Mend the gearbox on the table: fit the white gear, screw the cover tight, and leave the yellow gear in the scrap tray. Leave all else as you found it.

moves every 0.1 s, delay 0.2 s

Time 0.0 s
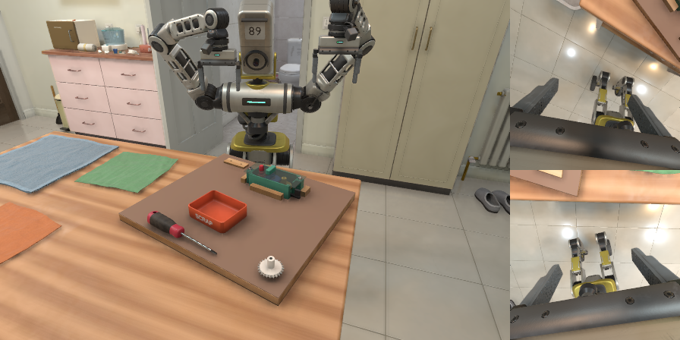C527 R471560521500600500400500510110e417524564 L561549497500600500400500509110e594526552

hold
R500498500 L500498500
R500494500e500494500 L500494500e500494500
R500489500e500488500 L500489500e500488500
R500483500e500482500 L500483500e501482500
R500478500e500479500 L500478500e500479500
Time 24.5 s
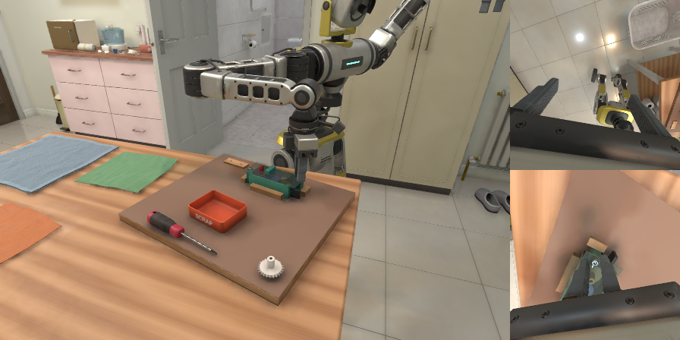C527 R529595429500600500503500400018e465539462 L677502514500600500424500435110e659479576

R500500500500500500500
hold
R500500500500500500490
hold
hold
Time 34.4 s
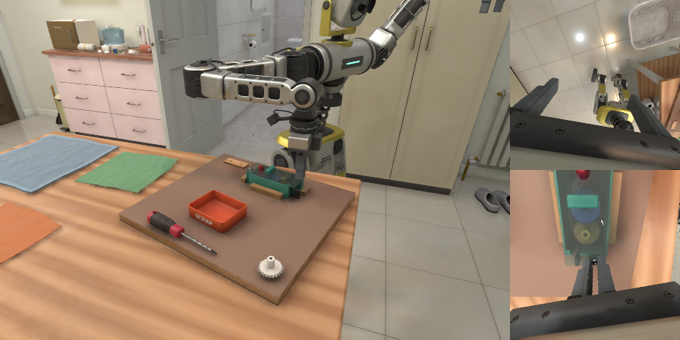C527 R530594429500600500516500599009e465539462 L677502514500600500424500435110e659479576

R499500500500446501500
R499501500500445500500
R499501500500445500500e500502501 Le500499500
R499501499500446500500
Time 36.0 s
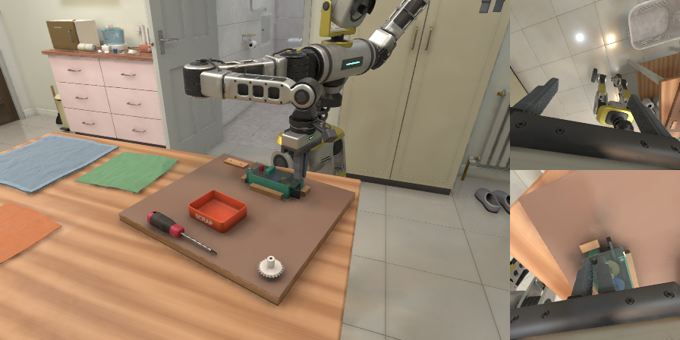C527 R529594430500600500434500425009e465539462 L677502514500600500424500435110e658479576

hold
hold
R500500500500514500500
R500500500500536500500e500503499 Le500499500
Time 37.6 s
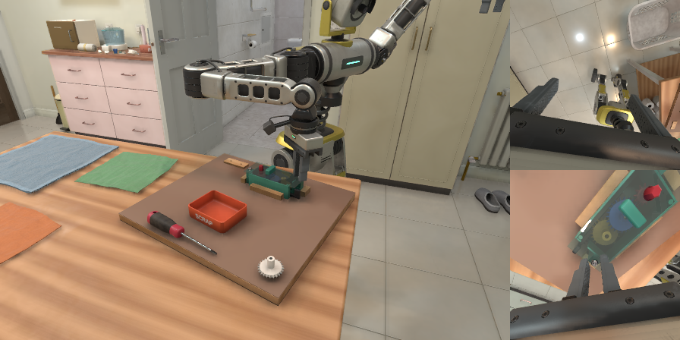C527 R529595430500600500473500596018e465539462 L677502514500600500424500435110e659479576

R500500500500554500500
R500500500500554500500e500502500
R500500500500555500500
R500500500500555500500
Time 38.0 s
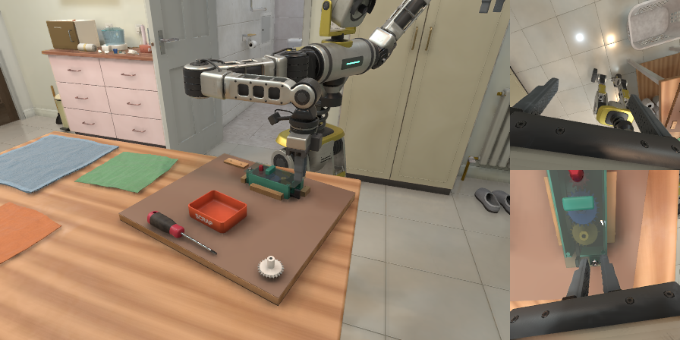C527 R529594429500600500550500587018e465539462 L677502514500600500424500435110e659479576

R500500500500554500500
R500500500500554500500e500502500 Le500499500
R500500500500555500500
R500500500500555500500
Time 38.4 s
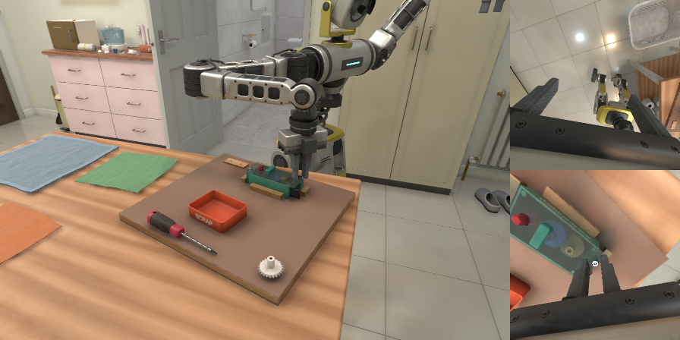C527 R529594429500600500597500524018e465539462 L677502514500600500424500435110e659480576

R500500500500554500500
R500500500500554500500
R500500500500555500500e500503499 Le500499500
R500500500500555500500
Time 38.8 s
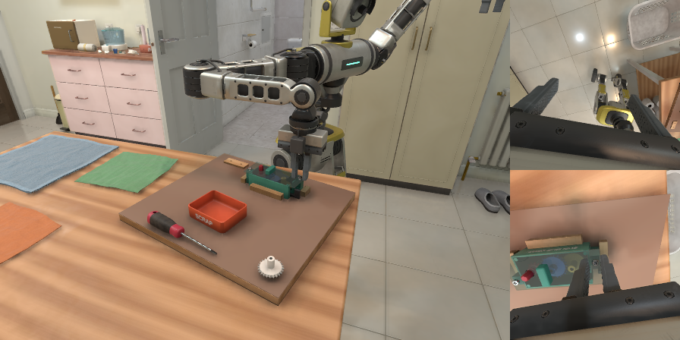C527 R529594429500600500579500439018e465539462 L677502514500600500424500435110e659480576

R500500500500554500500
R500500500500554500500
R500500500500541500500
R500500500500519500500
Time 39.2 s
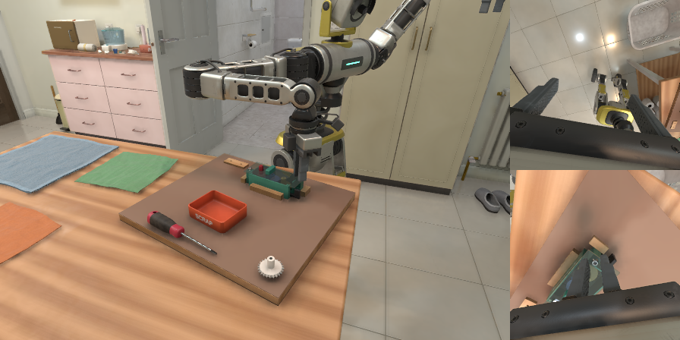C527 R529594429500600500511500401018e465539462 L677502514500600500424500435110e659480576

hold
hold
R500500500500500500490
hold
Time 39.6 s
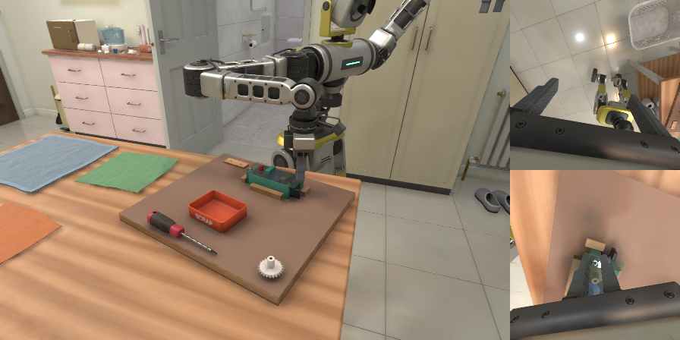C527 R529594429500600500494500400018e465539462 L677502514500600500424500435110e659480576

hold
hold
R500500500500495500500
R500500500500475500497
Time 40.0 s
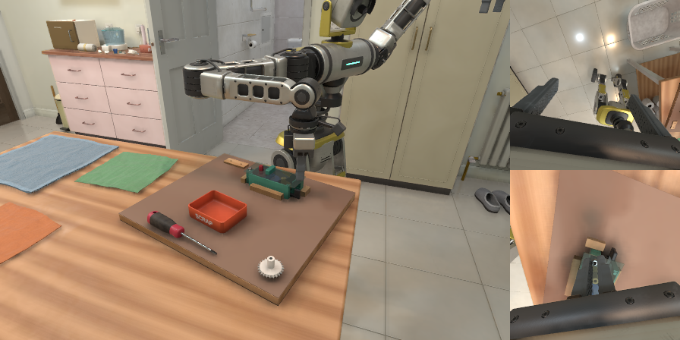C527 R529594429500600500494500400010e465539462 L677502514500600500424500435110e659480576

R500500500500456500500e500503499 Le500499500
R500500500500447500500
R500500500500446500500
R500500500500446500500
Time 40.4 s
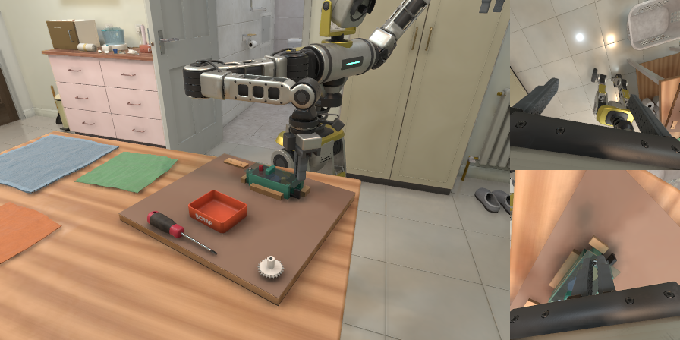C527 R529594429500600500546500411009e465539462 L677502514500600500424500435110e659479576

R500500500500445500500
R500500500500445500500e501502499 Le500499500
R500500500500446500500
R500500500500446500500
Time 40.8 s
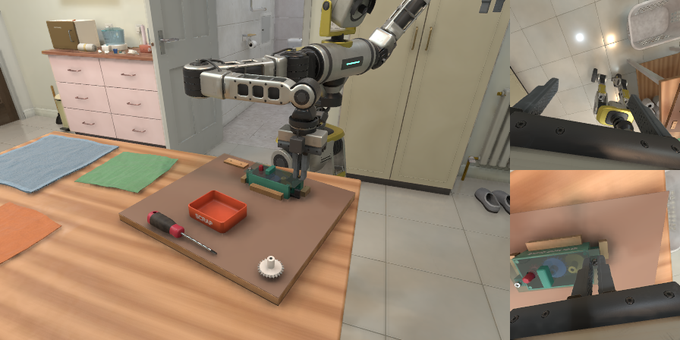C527 R529594429500600500596500471009e465539462 L677502514500600500424500435110e659479576

R500500500500445500500
R500500500500445500500e501502501
R500500500500446500500
R500500500500446500500
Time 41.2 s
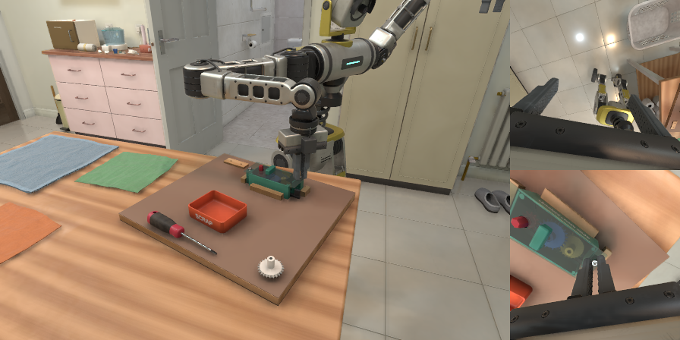C527 R529594429500600500592500540009e465539462 L677502514500600500424500435110e659479576

R500500500500446500500
R500500500500445500500
R500500500500445500500e500502501 Le500499500
R500500500500446500500
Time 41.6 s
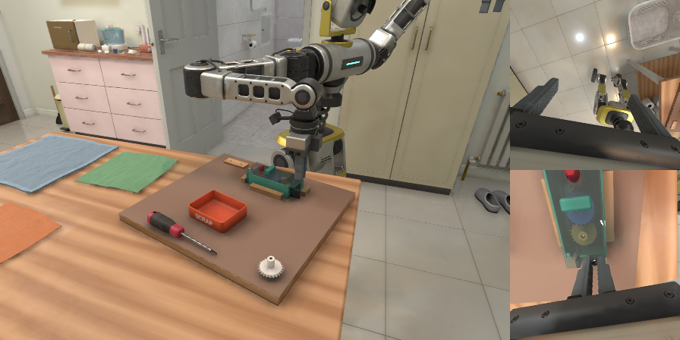C527 R529594429500600500526500597009e465539462 L677502514500600500424500435110e659479576

R500500500500446500500
R499500500500445500500
R500500500500445500500
R500500500500446500500e500502501
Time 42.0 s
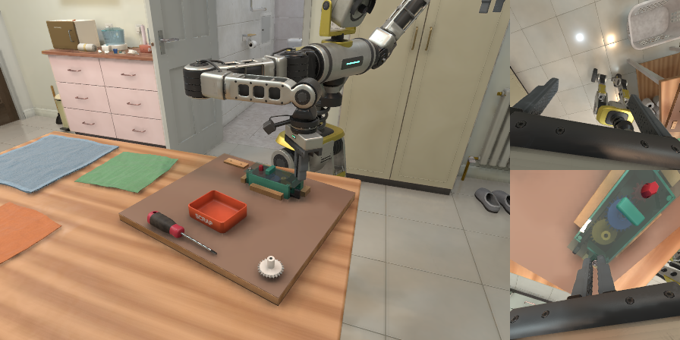C527 R529594430500600500458500591009e465539462 L677502514500600500424500435110e659479576

R500500500500446500500
R500500500500446500500
R500500500500445500500
R500500500500445500500e500502500 Le500499500
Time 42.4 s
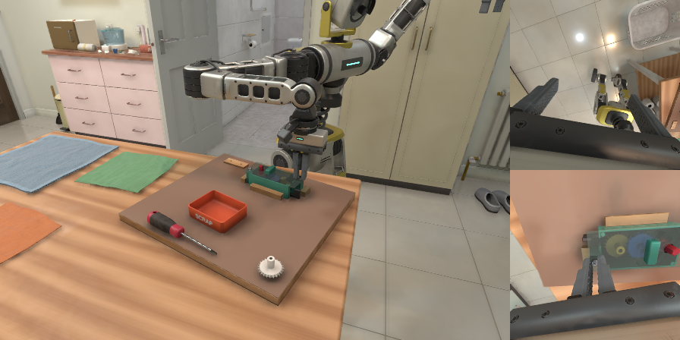C527 R529594430500600500403500523009e465539462 L677502514500600500424500435110e659480576

R500500500500446500500
R500500500500446500500
R500500500500450500500
R500499500500470500500
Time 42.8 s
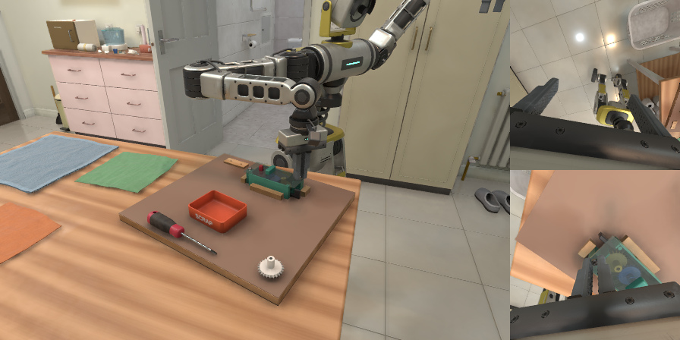C527 R529594430500600500411500455009e465539462 L677502514500600500424500435110e659479576

R500498500500490500500
R500498500
R500499500500500500500
hold
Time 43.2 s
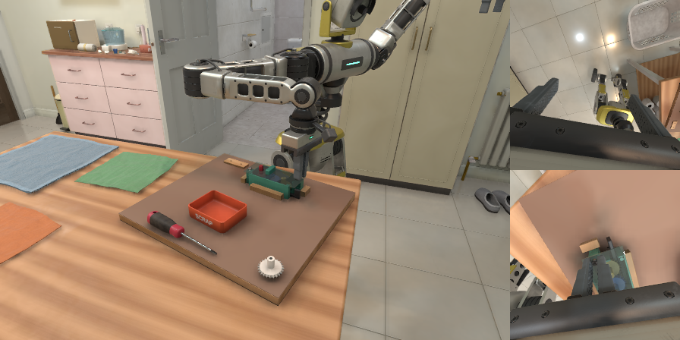C527 R529594430500600500433500426009e465539462 L677502514500600500424500435110e659479576

hold
R500500500500500500512
hold
hold
hold
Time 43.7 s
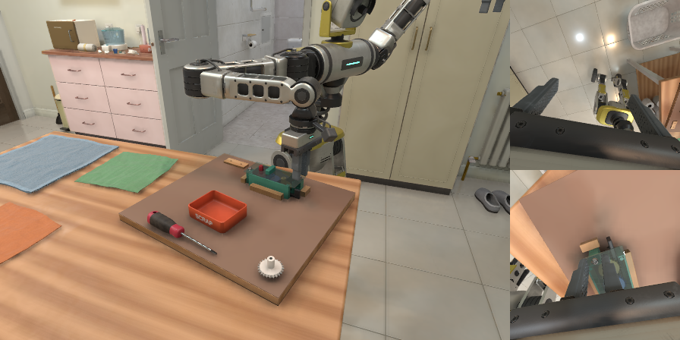C527 R529594430500600500433500425021e465539462 L677502514500600500424500435110e659479576

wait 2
R500496500500521500500
R500492500500541500500e500503499 Le500499500
R500491500500550500500
R499491500500550500500
R497493501500550500500
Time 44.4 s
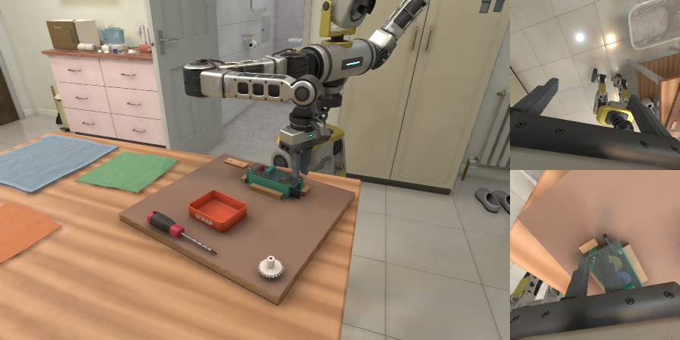C527 R529592430500600500415500448021e465539462 L677502514500600500424500435110e659479576

R496494502500550500500
R494496502500551500500e497503505 Le500499500
R493497503500551500500e497505507
R492498503500550500500
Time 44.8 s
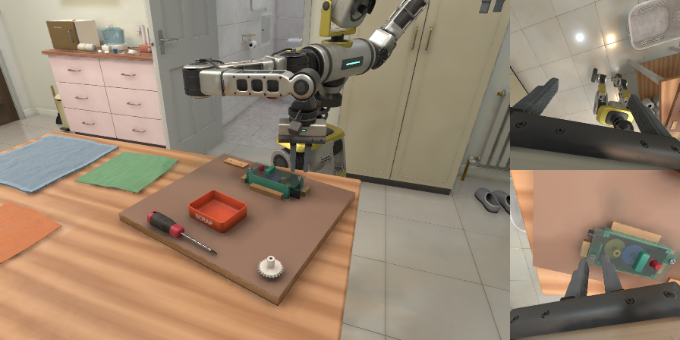C527 R528589430500600500404500528021e464539463 L677502514500600500424500435110e659479576

R491499504500550500500
R490500505500550500500
R489500505500550500500
R488500504500551500500e495502513
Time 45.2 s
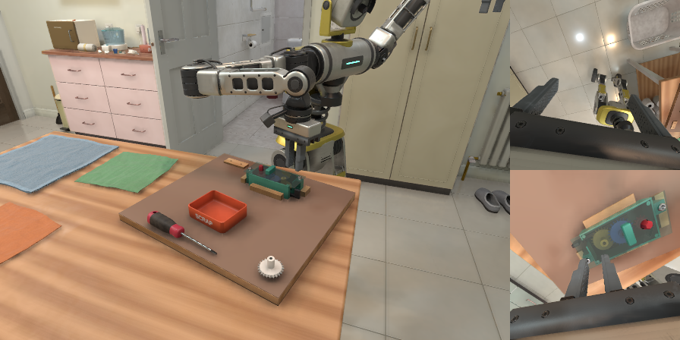C527 R525588432500600500448500586021e462540468 L677502514500600500424500435110e659479576

R489500504500551500500e493503514
R489501505500550500500e494502514
R488501505500550500500e495502515
R488501505500550500500e495502515 Le503501500
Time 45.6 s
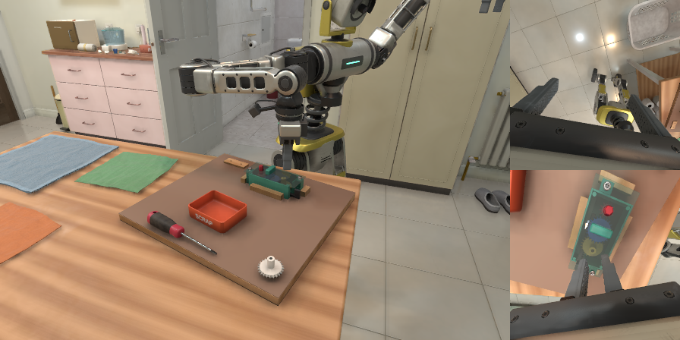C527 R520588434500600500520500598021e459540474 L677502514500600500424500435110e659479576

R489501505500550500500e495499514
R488501505500550500500e496501515
R488500505500550500500e497501514
R488501505500550500500e497500514
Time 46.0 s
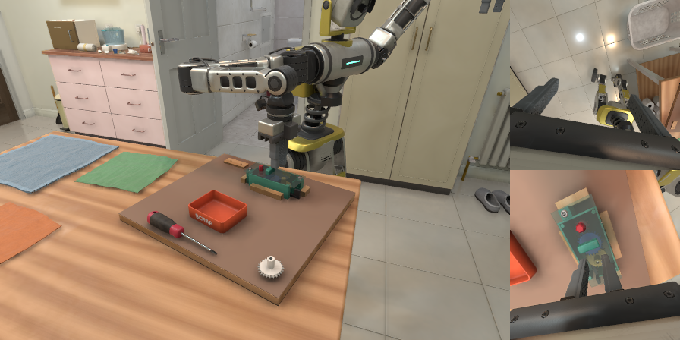C527 R515589436500600500575500566021e458540479 L677502514500600500424500435110e659480576

R488502505500550500500e498500514
R488501505500551500500e497500516
R488501505500551500500e497499516
R488501505500550500500e498500515
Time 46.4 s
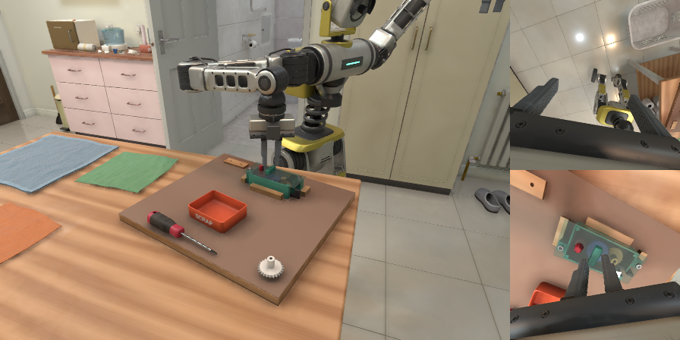C527 R510589438500600500600500498021e456541485 L677502514500600500424500435110e659480576

R489501505500550500500e499500513
R489501505500550500500e498500515
R488501505500550500500e500500513
R488500505500550500500e500499513
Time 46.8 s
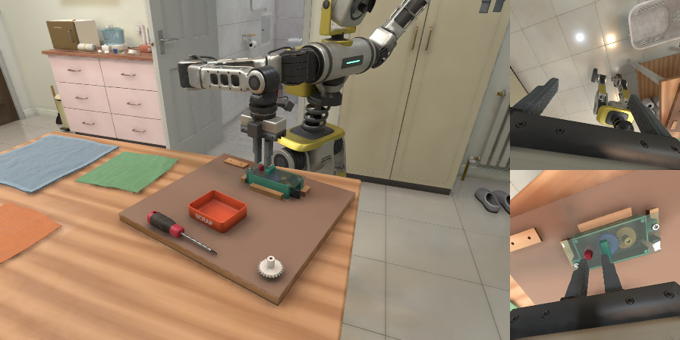C527 R505589440500600500572500431021e455541492 L677502514500600500424500435110e659479576

R488501505500550500500e499499515
R488501505500550500500e500500514
R489501504500547500500e500500512
R493501503500530500500
